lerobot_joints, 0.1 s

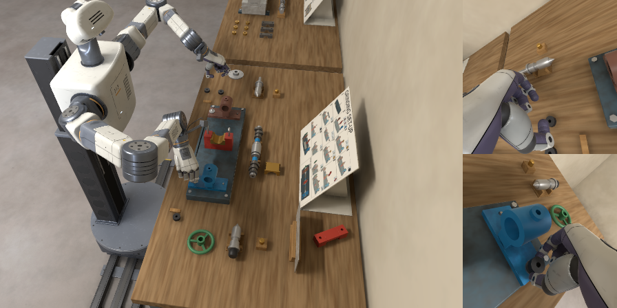R joints 105 36 -118 131 -110 100 -27, 424 -199 67, 0 0 -100, 51 -86 0, 10, tips 13 30 125, 17 66 125, 7 45 70, -10 42 62, -22 41 56. L joints 120 85 -119 138 57 -78 77, 430 342 131, 0 -1 -100, -94 -34 0, 19, tips 17 -23 107, 17 -71 108, 6 -43 75, -10 -40 66, -21 -39 59. Torso joints 639. Base. Camera 689 -1043 1145, -9 67 -74, 99 14 0
{"right_j1.pos": 105.3, "right_j2.pos": 36.2, "right_j3.pos": -118.4, "right_j4.pos": 130.6, "right_j5.pos": -110.1, "right_j6.pos": 100.5, "right_j7.pos": -27.0, "right_grip.pos": 11, "right_thumb_x.pos": 12.8, "right_thumb_y.pos": 30.0, "right_thumb_z.pos": 124.6, "right_index_x.pos": 16.6, "right_index_y.pos": 65.6, "right_index_z.pos": 125.2, "right_middle_x.pos": 6.8, "right_middle_y.pos": 45.0, "right_middle_z.pos": 69.7, "right_ring_x.pos": -9.7, "right_ring_y.pos": 41.9, "right_ring_z.pos": 61.6, "right_little_x.pos": -21.6, "right_little_y.pos": 41.0, "right_little_z.pos": 55.6, "left_j1.pos": 119.9, "left_j2.pos": 85.2, "left_j3.pos": -119.3, "left_j4.pos": 137.9, "left_j5.pos": 56.5, "left_j6.pos": -78.0, "left_j7.pos": 76.5, "left_grip.pos": 20, "left_thumb_x.pos": 17.0, "left_thumb_y.pos": -22.9, "left_thumb_z.pos": 106.7, "left_index_x.pos": 16.9, "left_index_y.pos": -70.6, "left_index_z.pos": 107.9, "left_middle_x.pos": 6.3, "left_middle_y.pos": -43.4, "left_middle_z.pos": 74.6, "left_ring_x.pos": -9.8, "left_ring_y.pos": -40.3, "left_ring_z.pos": 65.6, "left_little_x.pos": -20.9, "left_little_y.pos": -39.3, "left_little_z.pos": 59.1, "t1.pos": 638.8, "forward.pos": 0.0, "left.pos": 0.0, "turn_left.pos": 0.0}

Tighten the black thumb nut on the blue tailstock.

{"right_j1.pos": 105.3, "right_j2.pos": 36.1, "right_j3.pos": -118.3, "right_j4.pos": 130.4, "right_j5.pos": -110.0, "right_j6.pos": 100.5, "right_j7.pos": -27.0, "right_grip.pos": 0, "right_thumb_x.pos": 15.8, "right_thumb_y.pos": 30.0, "right_thumb_z.pos": 124.6, "right_index_x.pos": 14.6, "right_index_y.pos": 65.6, "right_index_z.pos": 125.2, "right_middle_x.pos": 6.8, "right_middle_y.pos": 45.0, "right_middle_z.pos": 69.7, "right_ring_x.pos": -9.7, "right_ring_y.pos": 41.8, "right_ring_z.pos": 60.9, "right_little_x.pos": -21.3, "right_little_y.pos": 41.0, "right_little_z.pos": 55.6, "left_j1.pos": 119.9, "left_j2.pos": 85.2, "left_j3.pos": -119.3, "left_j4.pos": 137.8, "left_j5.pos": 56.5, "left_j6.pos": -77.9, "left_j7.pos": 76.5, "left_grip.pos": 20, "left_thumb_x.pos": 16.9, "left_thumb_y.pos": -22.9, "left_thumb_z.pos": 106.9, "left_index_x.pos": 16.7, "left_index_y.pos": -70.7, "left_index_z.pos": 108.0, "left_middle_x.pos": 6.3, "left_middle_y.pos": -43.5, "left_middle_z.pos": 73.8, "left_ring_x.pos": -9.9, "left_ring_y.pos": -40.1, "left_ring_z.pos": 65.5, "left_little_x.pos": -20.6, "left_little_y.pos": -39.3, "left_little_z.pos": 59.1, "t1.pos": 638.8, "forward.pos": 0.0, "left.pos": 0.0, "turn_left.pos": 0.0}
